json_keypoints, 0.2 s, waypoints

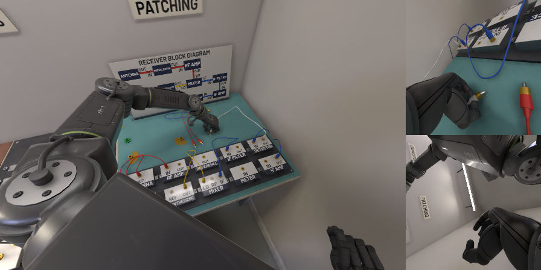R 277 -187 1086, 91 42 8, -24 35 91, 12, tips 14 22 90, 14 57 91, 5 36 63, -8 34 55, -18 33 50. L 549 222 849, 0 0 -100, -40 92 0, 0, tips 14 -30 89, 16 -47 91, 5 -37 54, -8 -34 49, -18 -34 44. Base. Head 29 53. Camera 117 36 1448, 53 29 -80, 48 -88 0
{"right": {"points": [168.5, -236.8, 1076.6, 281.0, -192.4, 1071.7, 273.2, -181.2, 1100.8], "thumb": [14.1, 21.9, 90.4], "index": [14.3, 57.0, 91.3], "middle": [5.3, 36.4, 62.8], "ring": [-8.2, 33.8, 55.4], "little": [-18.0, 32.6, 50.1]}, "left": {"points": [548.0, 221.7, 969.3, 544.5, 231.0, 849.3, 552.5, 212.6, 849.3], "thumb": [14.3, -30.3, 88.6], "index": [15.6, -47.2, 90.7], "middle": [5.5, -36.7, 54.5], "ring": [-7.9, -34.2, 49.4], "little": [-17.6, -33.7, 44.5]}, "base": [0.0, 0.0, 0.000], "head": [0.498, 0.926]}

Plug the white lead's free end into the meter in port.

{"right": {"points": [168.4, -237.0, 1076.5, 280.9, -192.5, 1071.7, 273.2, -181.3, 1100.8], "thumb": [14.0, 21.3, 90.5], "index": [14.2, 56.9, 91.3], "middle": [5.3, 36.4, 63.2], "ring": [-8.3, 34.0, 54.8], "little": [-17.7, 32.6, 49.4]}, "left": {"points": [548.1, 221.6, 976.0, 544.6, 230.9, 856.0, 552.6, 212.5, 856.1], "thumb": [17.8, -47.2, 78.7], "index": [20.1, -28.7, 77.8], "middle": [5.4, -37.6, 53.2], "ring": [-8.0, -34.2, 48.1], "little": [-17.3, -33.9, 43.3]}, "base": [0.1, 0.0, 0.000]}
